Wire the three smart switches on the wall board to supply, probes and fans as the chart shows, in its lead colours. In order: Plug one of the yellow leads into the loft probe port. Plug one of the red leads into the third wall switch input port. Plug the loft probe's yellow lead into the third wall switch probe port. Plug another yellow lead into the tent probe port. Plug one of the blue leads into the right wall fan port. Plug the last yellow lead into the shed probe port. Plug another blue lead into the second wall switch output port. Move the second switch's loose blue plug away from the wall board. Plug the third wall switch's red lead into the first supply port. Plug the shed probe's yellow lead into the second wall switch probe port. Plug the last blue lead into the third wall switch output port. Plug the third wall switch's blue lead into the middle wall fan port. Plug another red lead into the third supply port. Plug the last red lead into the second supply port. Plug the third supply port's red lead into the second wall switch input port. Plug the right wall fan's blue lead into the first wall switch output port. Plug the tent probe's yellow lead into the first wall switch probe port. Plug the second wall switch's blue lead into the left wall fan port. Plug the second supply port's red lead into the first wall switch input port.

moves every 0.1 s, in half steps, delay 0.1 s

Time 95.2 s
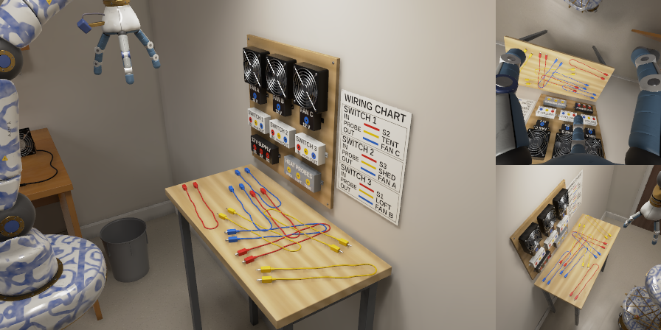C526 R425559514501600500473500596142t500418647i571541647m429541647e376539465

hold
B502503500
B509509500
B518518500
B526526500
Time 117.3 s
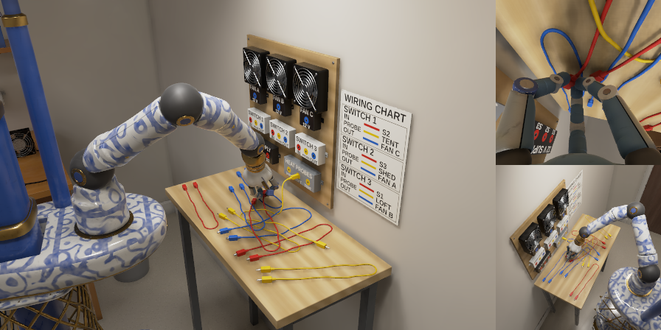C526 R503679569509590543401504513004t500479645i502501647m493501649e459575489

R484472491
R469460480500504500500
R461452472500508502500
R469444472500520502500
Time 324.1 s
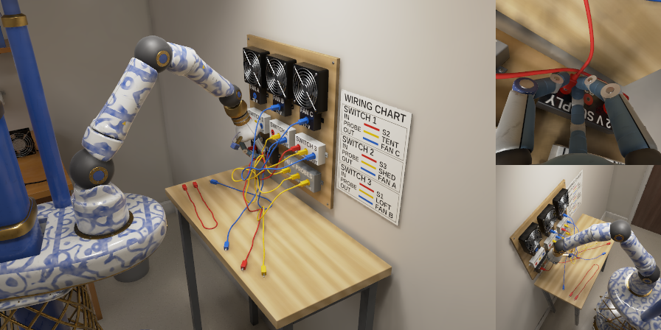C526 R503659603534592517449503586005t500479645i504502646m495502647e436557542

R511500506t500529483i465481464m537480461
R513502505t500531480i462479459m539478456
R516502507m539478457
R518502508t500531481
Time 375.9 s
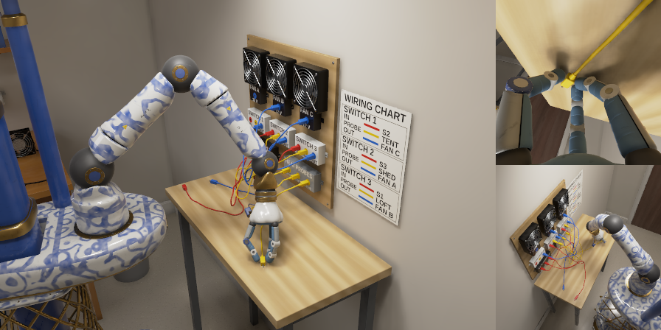C526 R506685493500589455600503505011t500472647i503501646m491503649e454569533

R500502498t500505500
R500498500t500506500
R498486500t500512495i486492490m520491487
R494466501500496498500t500524487i472484474m534483471
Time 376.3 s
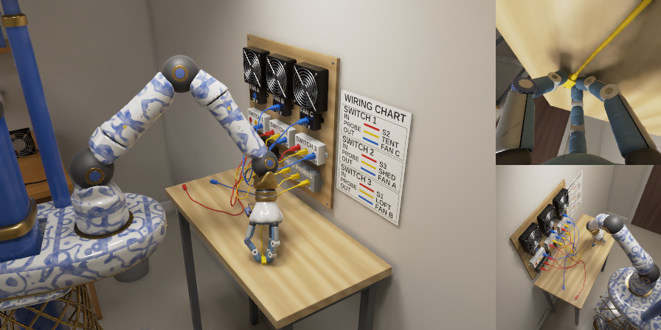C526 R506684493500589455600503505008t500477647i504502647m492503648e453568533

R484444503500490498500t500526485i468482469m536481467
R473428510500486500500t500522488i471484474m532484472
R454426524498478502500t500523487i469482472m534482470
R438432536498470500500t500526485i467481467m537481465
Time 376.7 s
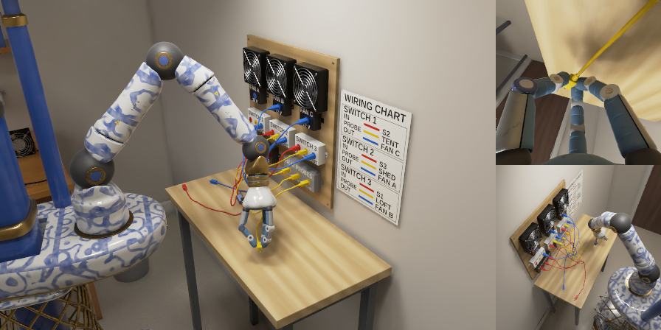C526 R500670496505589455599503517005t500479645i502501646m493502647e440556532

R434440547500466500500t500529483i464479462m540479460
R438448554500464502500t500531481i463479459m541479457
R448458561498464502500
R456464563500464500500
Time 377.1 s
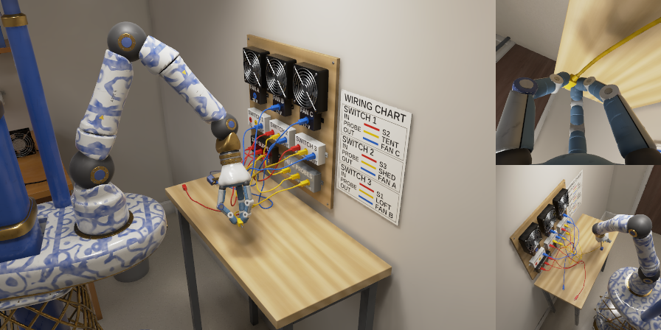C526 R486658507518589458590502543004t500479645i502501646m493501647e420544527

R461468564500464500500t500530481
R463472565500464502500
R463478567500462502500
R463480565500462502500
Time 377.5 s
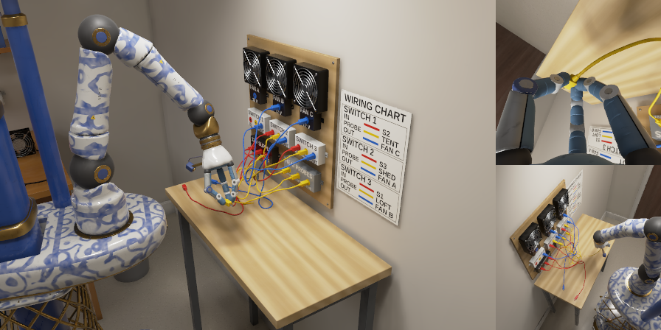C526 R478652522529589464574502567004t500479645i502502646m493501647e407540521

R461482566500464500500
R463484565500464500500
R465486567500464502500
R468490570500464502500
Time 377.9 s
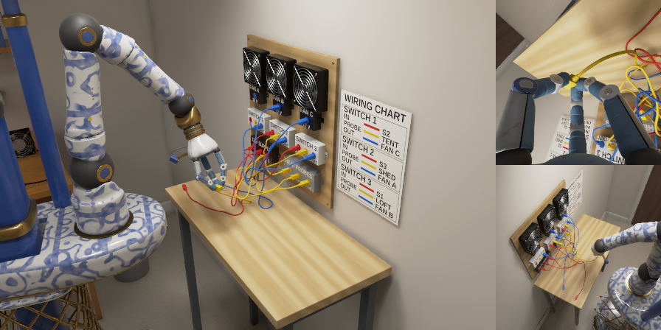C526 R470648537538589474553502585004t500479645i502502646m493501647e400538516

R473492575500462502500
R478492578502462502500
R483492580502464500500
R484492579500464500500
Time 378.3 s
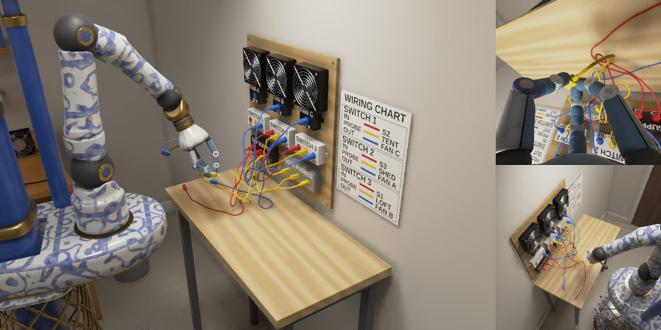C526 R465646554544589485527502596004t500479645i502502646m493501647e398538516

R489492580500462502500t500525486i468481468m537481466
R490490578502462502500t500521489i472483474m533484472
R492490575498464500500t500524486i469481469m536482467
R496490575494464499500t500524487i469482470m536482468
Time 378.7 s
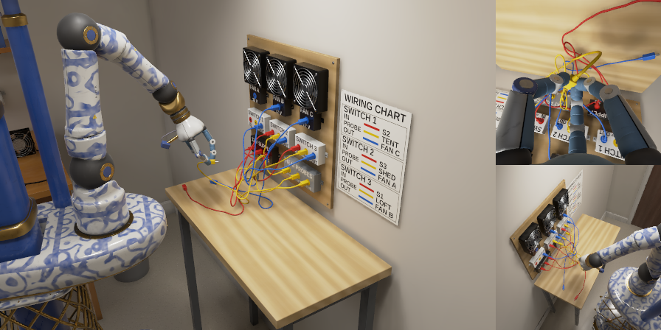C526 R462644572546589497499504600005t500479645i502501646m493501647e399539520

R502490575492464500500t500521489i472483474m533484472
R504490575490464500500
R509490572487466499500t500523488i470482472m535483470
R518488572487466497500t500522489i472483474m533484472
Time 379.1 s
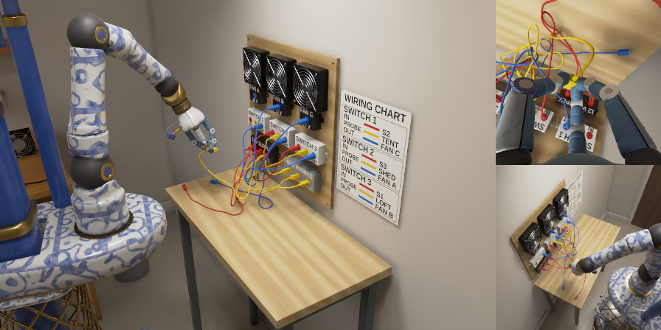C526 R463642589547588502473513595005t500479645i502501646m493501647e402540529

R532484573485466495500t500525486i469482469m536482467
R544482572484468493500t500528484i466480464m539480462
R555484566488474492500t500530481i463479459m541479457
R562486558490482494500
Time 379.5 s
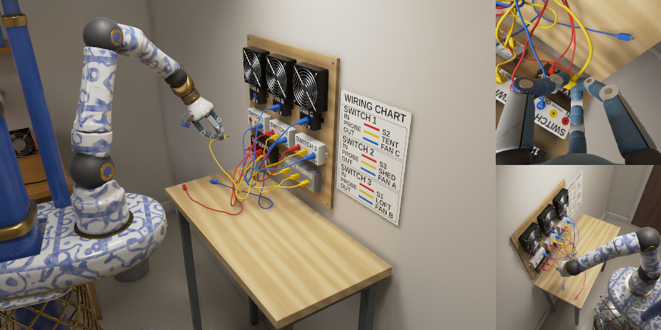C526 R472639604550587503452525584004t500479645i502501646m493501647e408545540

R563494544495490497500
R560502532
R551504518
R537504510
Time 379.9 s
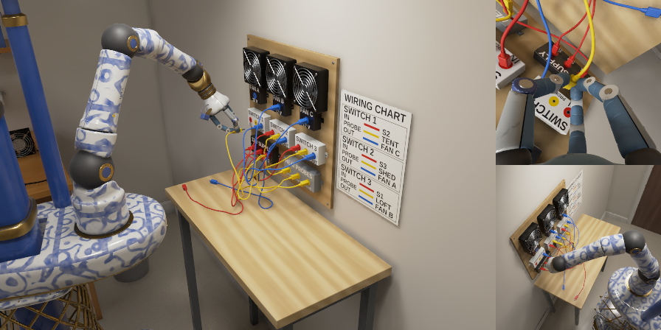C526 R485638612550586503449527581004t500479645i501502646m492501647e416550547

R521502504t500528484i466479463m540480461
Rt500522488i471482472m535483470
Rt500521489i472483474m533484472
hold
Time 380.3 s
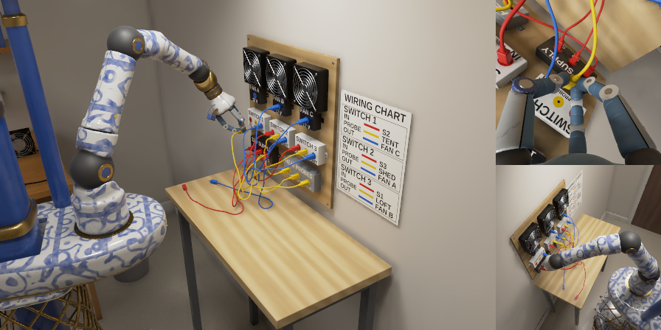C526 R487639613551586503449527582005t500479645i502502646m492501648e417551548

hold
hold
R502492508
R506484517498498502500
R508482519499498504500
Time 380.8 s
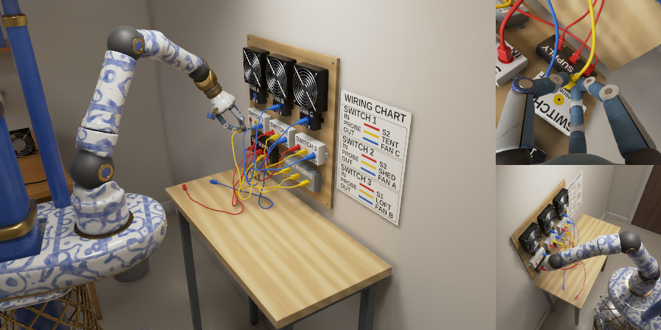C526 R488637615550586503448527581005t500479645i502501646m492501648e418551549

R512486516498498502500
R511492512
R510496508500498500500
R510496506
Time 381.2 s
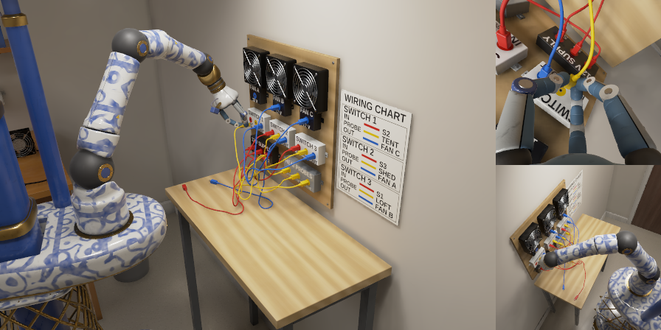C526 R490635617549587503447527580005t500479645i502501646m492501648e420553550

R509498504
R507500505e500506508
R507500505e500506508
R507500505e504506507
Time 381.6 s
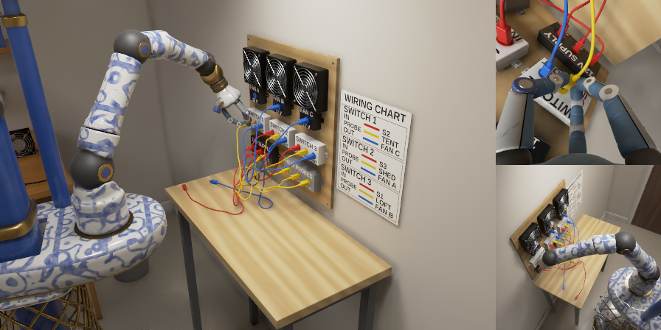C526 R492635619549587503447527580005t500479645i502501646m492501648e420554552

R511500504
R511500506
R513500505500500500500t500523488i470482471m535483469
R516500507t500526486i467481467m538481465
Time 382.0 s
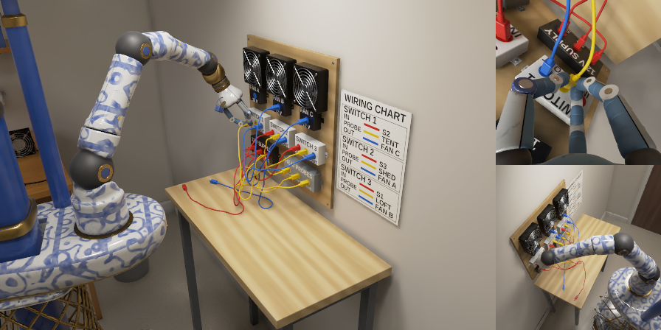C526 R494635620549587503447527580005t500479645i502501646m493501648e422556553

R514500507t500529483i465479461m540480459
R516502507t500530482i463479459m541479457
R518502508
R516502507
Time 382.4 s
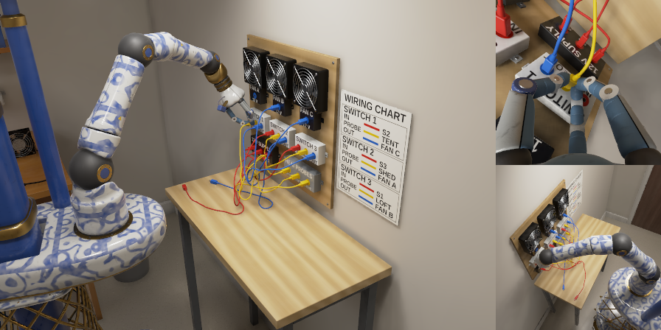C526 R495635620549587502447527580004t500479645i503501646m494501647e423557554

R511502506
R507502503
R502500500
R500500500
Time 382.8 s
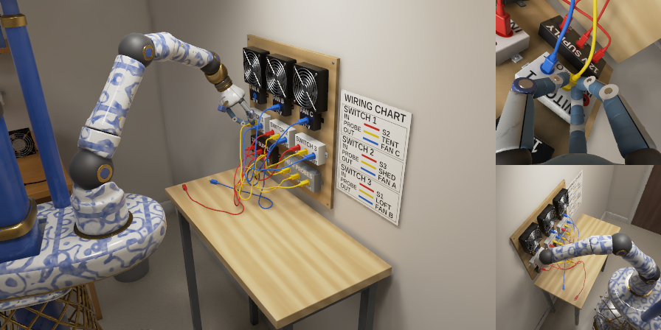C526 R495635620549587503447527580004t500479645i502501646m493501647e422556554

R498498498
hold
Rm541479456
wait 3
Rt500513493i476486478m529487476
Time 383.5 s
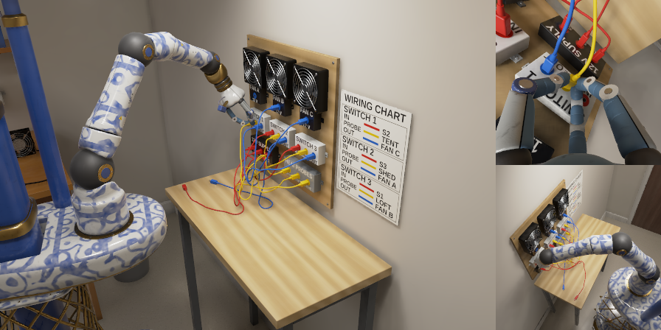C526 R495635620549587503447527580004t500479645i502501646m493501647e422556553

Rt500481500i505503501m498508499
Rt500483499m495512500
Rt500483498m496514499
Rt500495500m497511499
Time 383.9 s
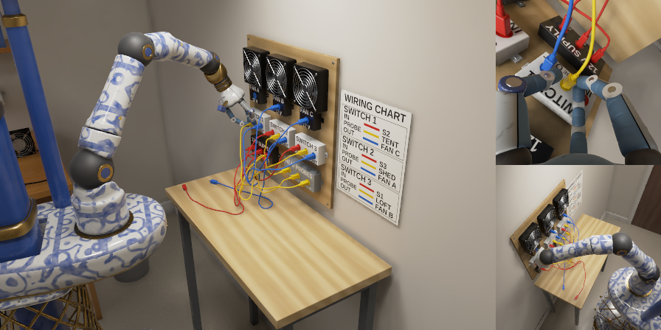C526 R495635620549587503447527580023t500463644i506504647m491510646e422556553

Rt500505501m499503500
Rt500514502m500493502
Rt500512501m502482500
Rt500504500m501480499
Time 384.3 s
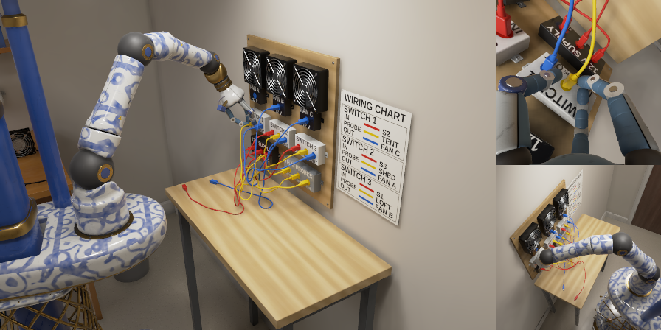C526 R495635620549587503447527580015t500472645i507504647m492508647e422556553

Rt500498500m501480498
Rm503485498
Rt500498500m504490498
R501498496m504497497
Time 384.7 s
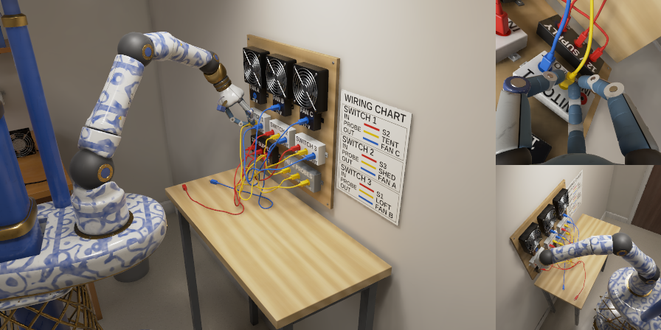C526 R494635621549587503446527580014t500471645i507504647m493497648e422556553

R490486490m500507499
R470472486m496515501
R443472482m498517500
R424480480500494502500t500498501m499507499
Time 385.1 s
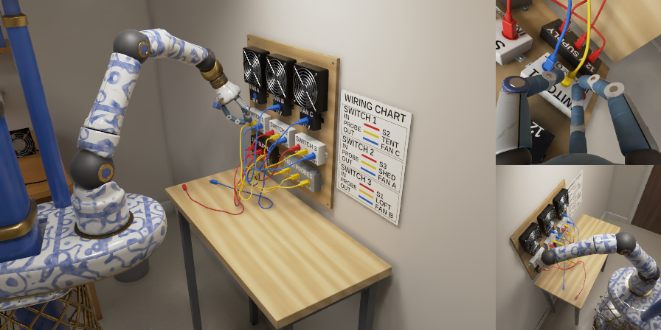C526 R488631618549587503447527580018t500470645i507504647m491509648e418552549

R419496477505482503500t500497501m501497498
R423512474508472507500m501492499
R432518478508466508500t500498501
R442520480508464508500
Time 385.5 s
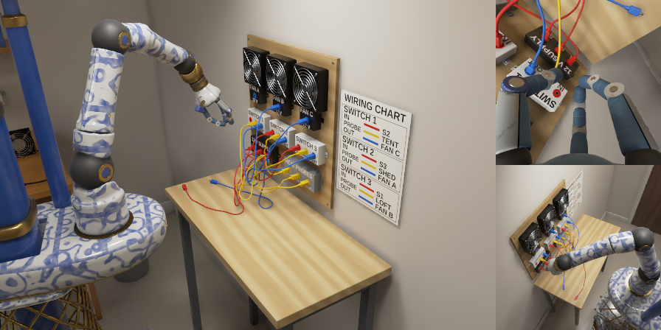C526 R471632613544588517432521570018t500467646i507504647m492506647e409544537

R450524478508464508500
R456526477506464509500m501499500
R458532476506464509500
R460538476505464511500
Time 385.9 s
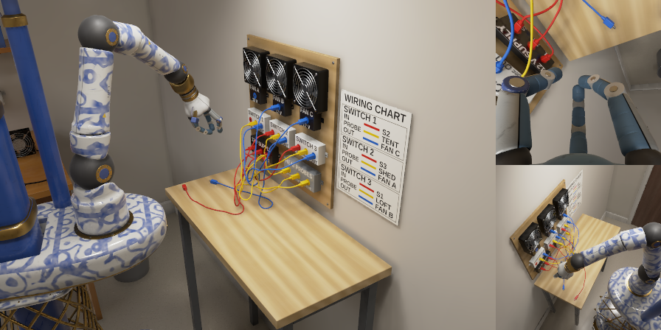C526 R460638609533589532414514549018t500467647i507504647m492505647e406541528

R462542476505466511500
R464546477504464509500
R469550478502462508500
R476552483502462508500
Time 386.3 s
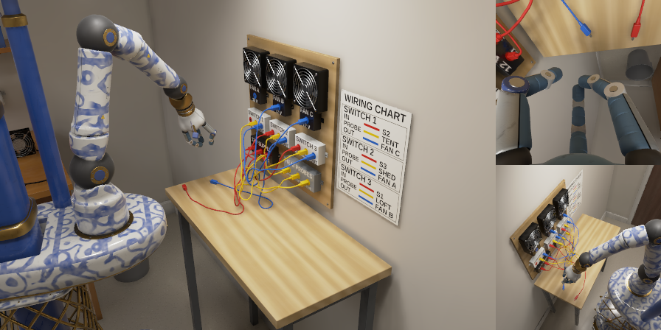C526 R452649604517590541403507524018t500467647i507504647m492505647e409541525

R483550489502464508500
R488550490501462506500
R497552495500462502500
R503556497500462500500
